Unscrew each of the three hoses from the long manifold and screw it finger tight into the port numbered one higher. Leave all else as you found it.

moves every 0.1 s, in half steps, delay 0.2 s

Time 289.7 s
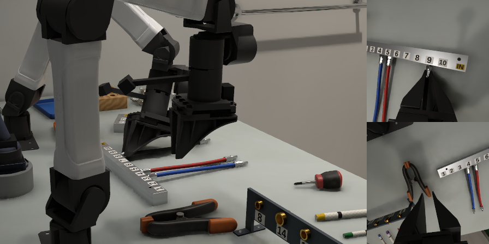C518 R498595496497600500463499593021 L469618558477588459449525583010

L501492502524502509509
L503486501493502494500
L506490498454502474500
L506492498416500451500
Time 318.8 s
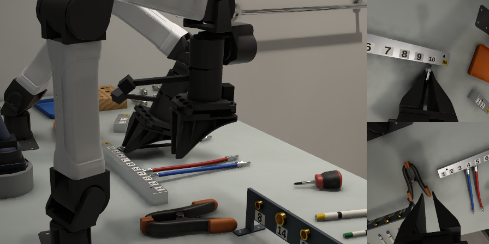C518 R498595496497600500463499593021 L468618566456590497451479585012

hold
L494508502
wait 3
L494508501
L493510499
L493510499502500506500
hold
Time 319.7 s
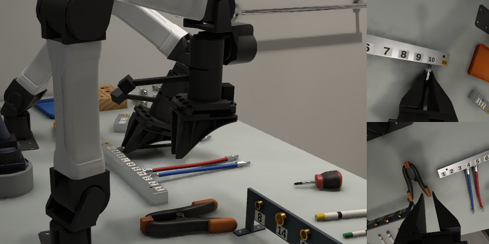C518 R498595496497600500463499593021 L468618566456590497452479585012

hold
hold
hold
hold
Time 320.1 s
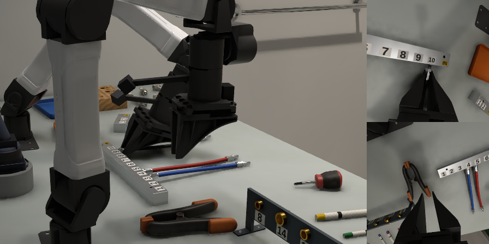C518 R498595496497600500463499593021 L467619566455589498452478585012

hold
L494500496501502502500
L491494495500504500500
L491492493
L491492493500504500500
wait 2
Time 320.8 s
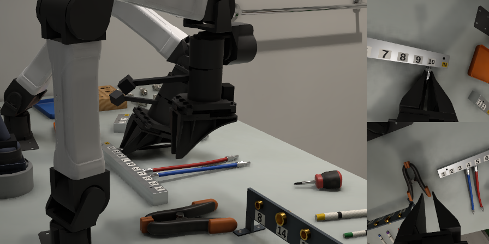C518 R498595496497600500463499593021 L467619565454589499454478586012

hold
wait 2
L495494493491502495500
L495494493480500489500
L496494491458500479500
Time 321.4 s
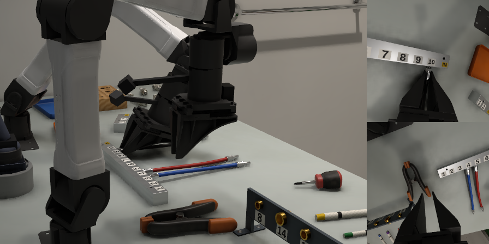C518 R498595496497600500463499593021 L467619565455589499454478586012

L495494489436500469500
L497492488422502462500
L497490488417502459500
L501490493415502458500
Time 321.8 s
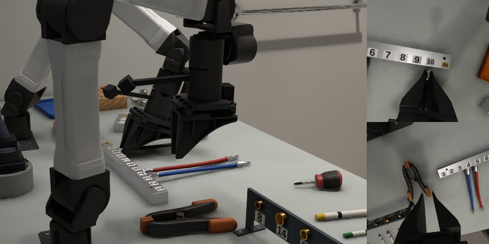C518 R498595496497600500463499593021 L467619565468592477452505588012

L505490496419502459500
L506490498437502466500
L506492499457500477500
L507494501477500486500
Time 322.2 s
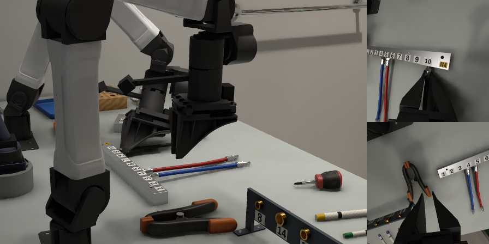C518 R498595496497600500463499593021 L468618564487577437459554574012

L506494499
hold
hold
hold
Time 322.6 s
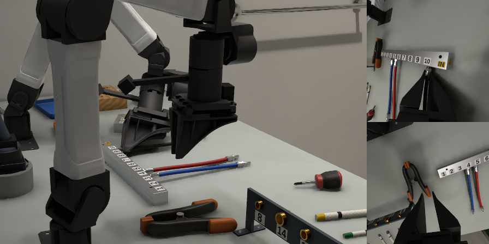C518 R498595496497600500463499593021 L468618565492570429465565567012

L501496497495498498490
L501496497496498500510
L504492498503494503508
L508488499517492510500
L506496504552492525500
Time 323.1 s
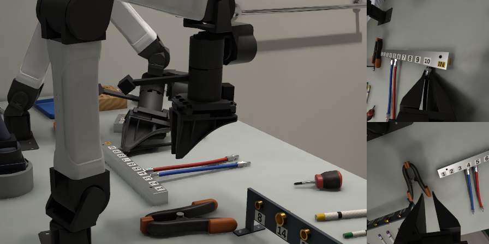C518 R498595496497600500463499593021 L468618565492570429464565567016

L502502504587498541500
L499500503610500553500
L498500505614500558500
L494504507590500548500
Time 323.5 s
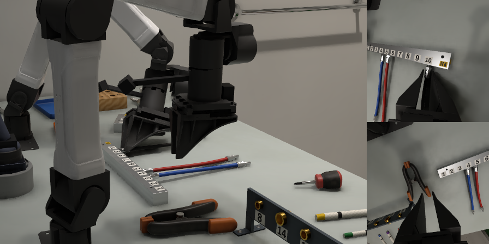C518 R498595496497600500463499593021 L468618565484584448454540579019

L492506506560502533487
L492504501532502519500
hold
hold
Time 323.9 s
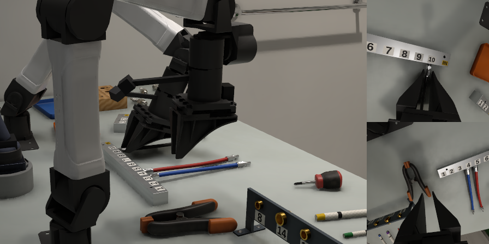C518 R498595496497600500463499593021 L468618566459591497450481585011

hold
hold
L499498498495500498500
L501496497481500491500
L500494496447500473500
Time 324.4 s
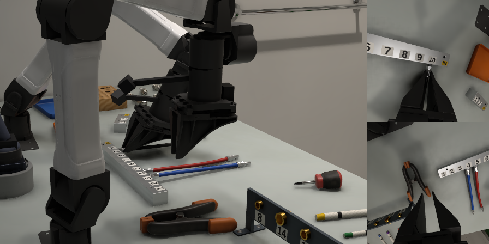C518 R498595496497600500463499593021 L468618566456590501451475584010

L501494493410500454500
L499492494387500440500
L500490496384500437500
L498490496408500448500
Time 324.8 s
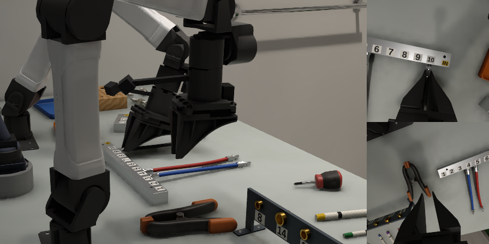C518 R498595496497600500463499593021 L469617566472591471450512586010

L498490496440500467510
L502490495477500486509
L503492492508500503500
L500502496548500525500
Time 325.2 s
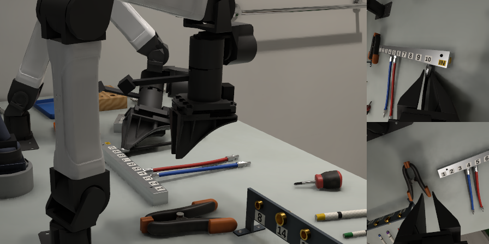C518 R498595496497600500463499593021 L469617565494571430460563567020

L497508499586502543500
L498508501609502556500
L497506503612500558500
L494506507590500548500
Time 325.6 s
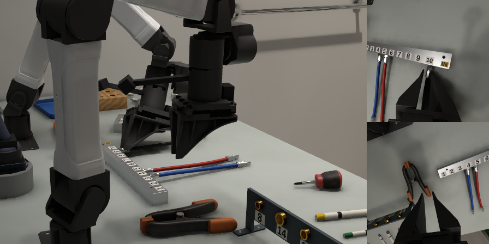C518 R498595496497600500463499593021 L468617565481587455452532582019

L494504507562502532487
L494502502523502512500
L498498496491502495500
L499498494450502476500
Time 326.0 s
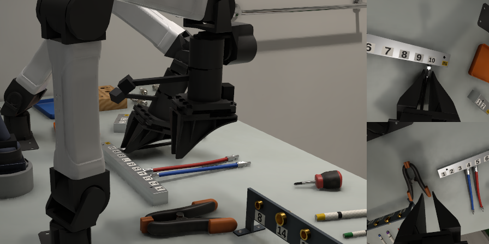C518 R498595496497600500463499593021 L468618566458591498451479584011

L501496493414500457500
L501494491390500443500
L501492491386500438500
L501492491409500450500
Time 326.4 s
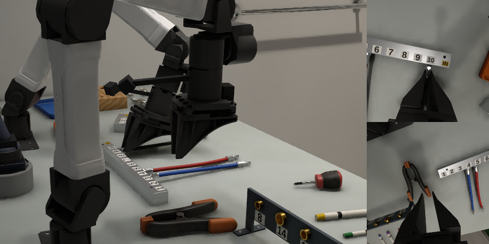C518 R498595496497600500463499593021 L468618566472591470450513586010

L499494494439500465510
L501492493477500486509
L502490495508500503500
L499496498547500523500
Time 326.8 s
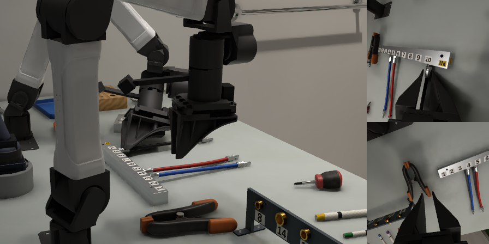C518 R498595496497600500463499593021 L468617565493571430460562567020

L498502501585502542500
L501502502608502554500
L500502504612502558500
L495506504590500546500
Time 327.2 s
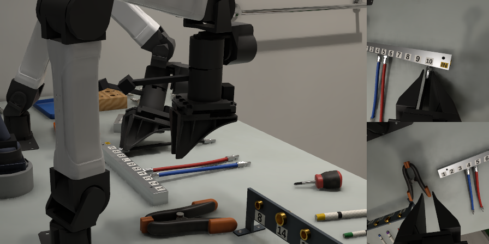C518 R498595496497600500463499593021 L468617565480587455452532582019

L493508505559502531487
L494504501523502514500
L498500496492502497500
L499500494452500475500
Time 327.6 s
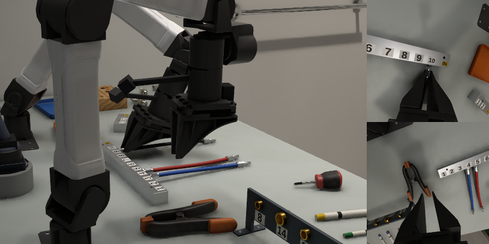C518 R498595496497600500463499593021 L468618566458591498451479585010

L499498494414500457500
L501496491388500442500
L501496491384500439500
L501496491409500450500
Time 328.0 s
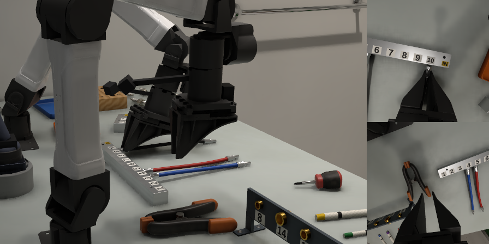C518 R498595496497600500463499593021 L468617566472591471450512586010

L501496493440500467510
L501494493477500486509
L501492493508500503500
L498502496548500525500
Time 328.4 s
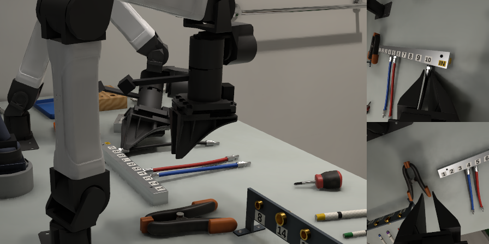C518 R498595496497600500463499593021 L468617565494571430460562567020

L497508499585502542500
L500506500608502554500
L499504503612502558500
L496506506590500548500
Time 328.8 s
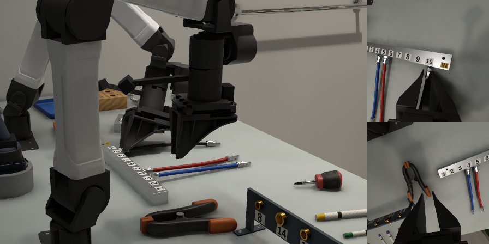C518 R498595496497600500463499593021 L468617565481587455452532582019

L493508505559502531487
L494504501523502512500
L501500497492500497500
L504498494453500477500
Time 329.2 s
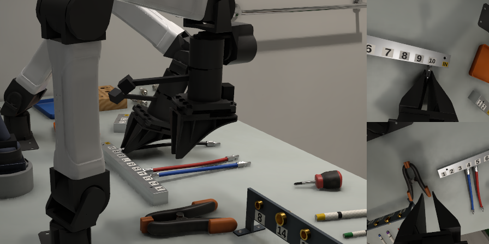C518 R498595496497600500463499593021 L468618566458591498451479584010

L503496492414500457500
L503494492387500440500
L503494492385500436500
L501494493410500447500
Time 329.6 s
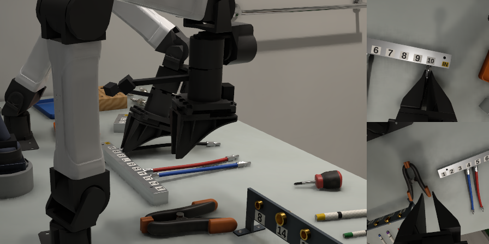C518 R498595496497600500463499593021 L468618566471591470450512586010

L502494495438500463510
L502492495476500484509
L502492495508502503500
L499500498550500524500
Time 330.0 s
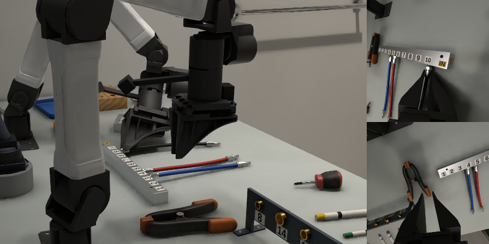C518 R498595496497600500463499593021 L468617565494571430460562567020

L500506500585502542500
L501506502608502554500
L500504504612502558500
L496506506592500547500
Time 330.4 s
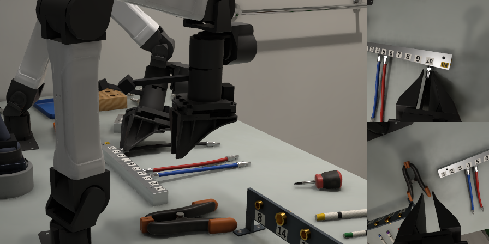C518 R498595496497600500463499593021 L468617565481587454452532582019

L493506505562500532487
L492504501532500519500
hold
hold
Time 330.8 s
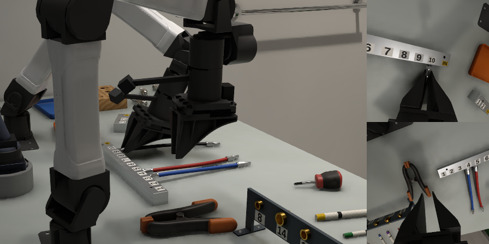C518 R498595496497600500463499593021 L468618566458591499451478584010

hold
L497504499503500503500
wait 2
L499500498493500499500
L501496497479500492500
L502494495445500474500
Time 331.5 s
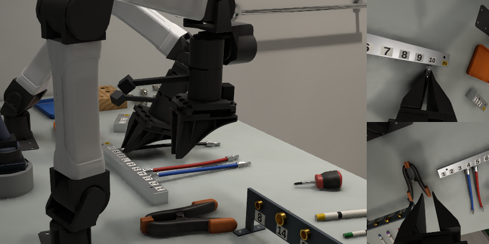C518 R498595496497600500463499593021 L468618566457590502451475584010

L503492492410500454500
L503490492388500442500
L503490492384500437500
L501490493408500448500
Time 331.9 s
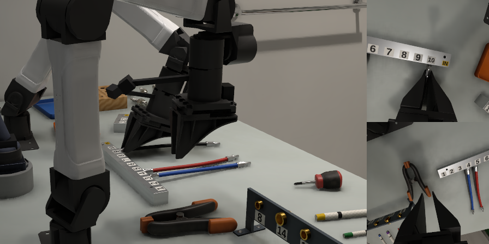C518 R498595496497600500463499593021 L468618566467592479450502586010

L502490495438500463510
L502490495477502482509
L500490496509502501500
L497498497547500523500
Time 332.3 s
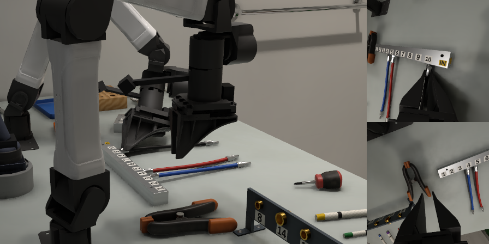C518 R498595496497600500463499593021 L469617565493573432459560568020

L496506500584500544500
L498506501608502554500
L497506503614502558500
L493508505590502548500
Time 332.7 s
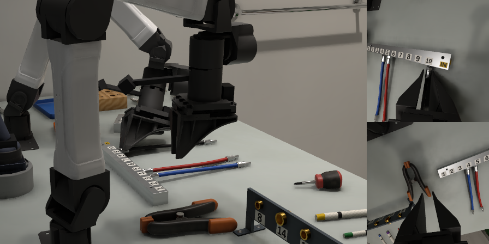C518 R498595496497600500463499593021 L468617565484584447453541579019

L493506503560500533487
L494502501523502514500
L498500496492500497500
L499498494450502476500
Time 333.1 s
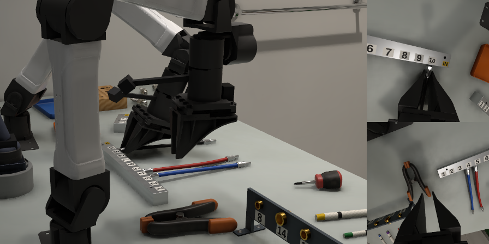C518 R498595496497600500463499593021 L468618565459591497451481585011

L501496493413500455500
L502494490388500442500
L502492490384502439500
L501492491409502450500
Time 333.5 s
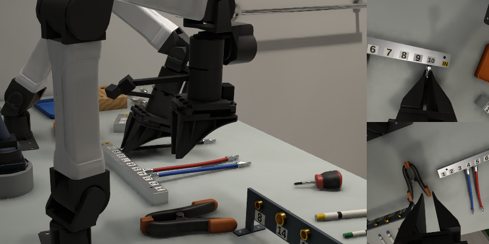C518 R498595496497600500463499593021 L468618565468592478450503586010

L500492496441500464510
L502492495478500483509
L503492497507500501500
L499498498547500523500
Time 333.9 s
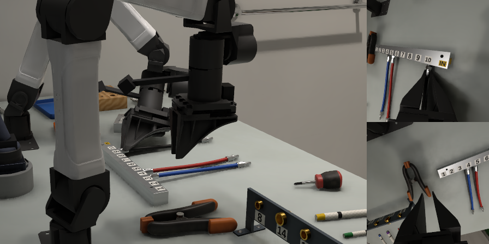C518 R498595496497600500463499593021 L468617565493573432459560568020

L498504501584502542500
L501504502607504552500
L497506503612502558500
L493506505592500547500
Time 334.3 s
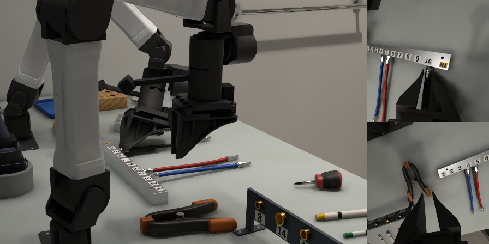C518 R498595496497600500463499593021 L468617564484584448453540579019

L492508506562500532487
L494504502523502514500
L499500498490502498500
L500498496450502476500
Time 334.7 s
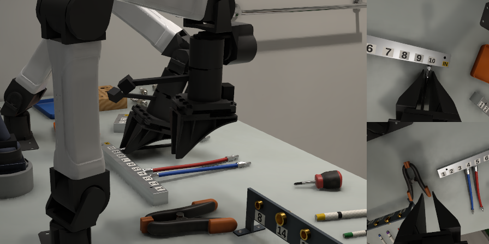C518 R498595496497600500463499593021 L468618565459591497450481585015

L502496495414500457500
L503494492390500441500
L504492494386500438500
L502492495410500447500
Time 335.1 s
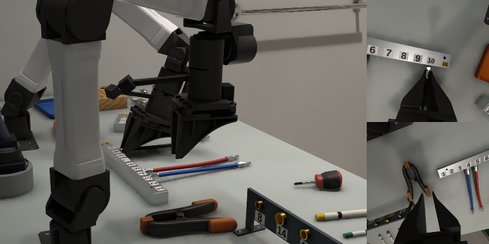C518 R498595496497600500463499593021 L468618565468592478450503586010

L503494497438500463510
L505492496477502482509
L505492496509502501500
L501500497549502523500
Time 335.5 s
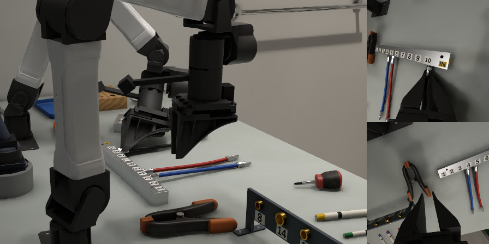C518 R498595496497600500463499593021 L468617565493572431458560568017

L499506498585502542500
L500504500609502556500
L497504503615500559500
L492506506593500549500
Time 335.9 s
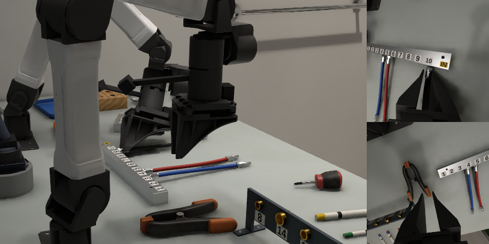C518 R498594496497600500463499593021 L468617564484584447454541579019

L492506506560500533487
L494502502523502512500
L499500498489502496500
L504498494450502476500
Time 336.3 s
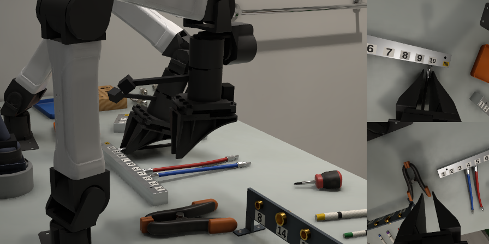C518 R498594496497600500463499593021 L468618565458591497450480585015

L505496491413500455500
L504494489389500439500
L504492489385500436500
L503492492407500446500
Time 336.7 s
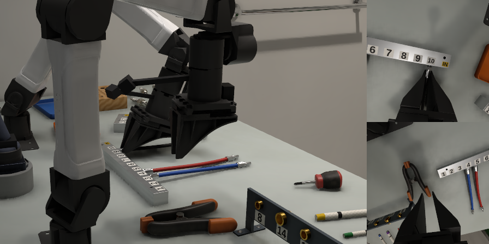C518 R498595496497600500463499593021 L468618565467592478449503586010

L503494492438500463510
L504492494475502482509
L504490494507502501500
L501498497547500523500
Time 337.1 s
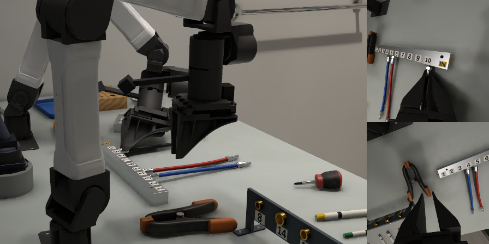C518 R498595496497600500463499593021 L468617565493573432458560568015

L500504500585502542500
L501506502608502554500
L497504503612502558500
L492506506590500548500
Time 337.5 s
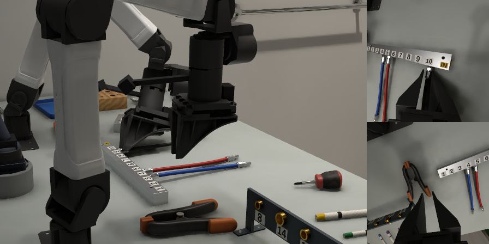C518 R498594496497600500463499593021 L468617564484584448454540579019

L491508504563500534487
L493506503534502518500
hold
hold
